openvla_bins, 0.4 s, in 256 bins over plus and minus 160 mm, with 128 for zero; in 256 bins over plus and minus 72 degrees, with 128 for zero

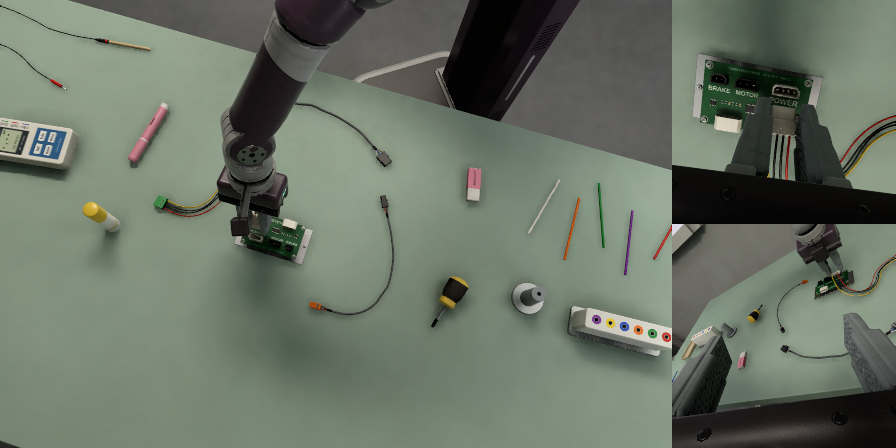R -40 -444 831, 3 100 -5, -91 5 40, 94. L -132 -5 899, -8 50 86, -96 -28 7, 22. Camera 924, 1 -27 -96

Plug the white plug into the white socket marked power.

128 128 128 128 128 128 255 127 132 134 128 127 129 58
